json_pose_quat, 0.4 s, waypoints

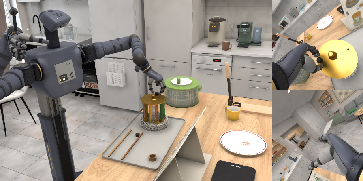R 517 -380 647, 95 29 -13, 30 -95 5, 96, tips 15 -12 123, 21 106 124, 4 106 125, -13 107 122, -28 104 102. L 517 337 197, 0 -1 -100, -93 -38 0, 33, tips 15 -22 125, 24 -70 125, 7 -71 125, -10 -41 66, -21 -39 60. Camera 1409 -892 866, -60 70 -40, 77 63 -6
{"right": {"position": [0.517, -0.380, 0.647], "rotation": [0.083, -0.741, -0.130, -0.653], "gripper": 0.096, "thumb": [0.015, -0.012, 0.123], "index": [0.021, 0.106, 0.124], "middle": [0.004, 0.106, 0.125], "ring": [-0.013, 0.107, 0.122], "little": [-0.028, 0.104, 0.102]}, "left": {"position": [0.517, 0.337, 0.197], "rotation": [0.002, 0.830, -0.557, 0.004], "gripper": 0.033, "thumb": [0.015, -0.022, 0.125], "index": [0.024, -0.070, 0.125], "middle": [0.007, -0.071, 0.125], "ring": [-0.010, -0.041, 0.066], "little": [-0.021, -0.039, 0.060]}}

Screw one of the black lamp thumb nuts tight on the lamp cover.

{"right": {"position": [0.517, -0.381, 0.647]}, "left": {"position": [0.518, 0.337, 0.196], "rotation": [0.001, 0.985, -0.173, 0.002], "thumb": [0.016, -0.022, 0.124], "little": [-0.021, -0.040, 0.060]}}
